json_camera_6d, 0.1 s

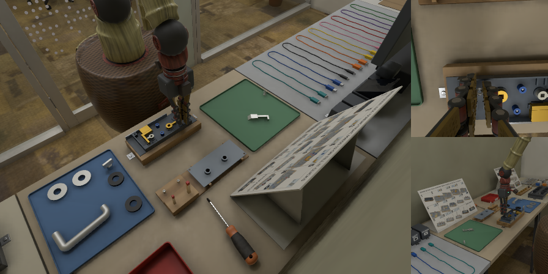R -79 -62 805, 1 63 77, -75 52 -41, 8. Base. Camera 1479, -1 -63 -77
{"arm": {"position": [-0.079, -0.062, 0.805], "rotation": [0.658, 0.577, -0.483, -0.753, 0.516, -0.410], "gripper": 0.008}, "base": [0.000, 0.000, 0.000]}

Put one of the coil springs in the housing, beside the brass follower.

{"arm": {"position": [-0.079, -0.061, 0.807], "rotation": [0.658, 0.578, -0.483, -0.753, 0.516, -0.409], "gripper": 0.000}, "base": [0.000, 0.000, 0.000]}
